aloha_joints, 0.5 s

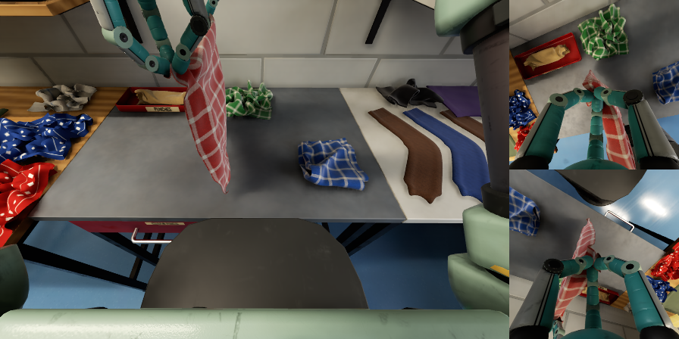R joints 130 -5 -76 73 -106 138 129, 343 104 1102, 0 0 -100, 4 100 0, 2, tips 0 -10 143, 5 5 142, -10 2 143. L joints 132 15 -106 63 -103 112 -70, 593 104 1101, 34 0 -94, 17 -98 6, 2, tips 0 8 143, 2 -8 143, -11 0 144. Torso joints 174. Base. Head 0 52. Camera 101 1 1203, 62 0 -79, 0 -100 0
[2.306, 0.256, -1.846, 1.096, -1.797, 1.948, -1.227, 0.02, 0.000, 0.008, 0.143, 0.002, -0.008, 0.143, -0.011, 0.000, 0.144, 2.269, -0.088, -1.323, 1.281, -1.845, 2.414, 2.260, 0.01, 0.000, -0.010, 0.143, 0.005, 0.005, 0.142, -0.010, 0.002, 0.143, 0.174, 0.000, 0.000, 0.000, 0.001, 0.900]

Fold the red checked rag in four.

[2.240, 0.257, -1.826, 1.178, -1.799, 1.900, -1.120, 0.15, 0.000, -0.011, 0.130, -0.020, 0.012, 0.121, 0.020, 0.012, 0.120, 2.137, -0.035, -1.263, 1.477, -1.895, 2.373, 2.405, 0.12, 0.000, 0.009, 0.130, -0.017, -0.010, 0.123, 0.017, -0.010, 0.122, 0.174, 0.000, 0.000, 0.000, 0.002, 0.900]
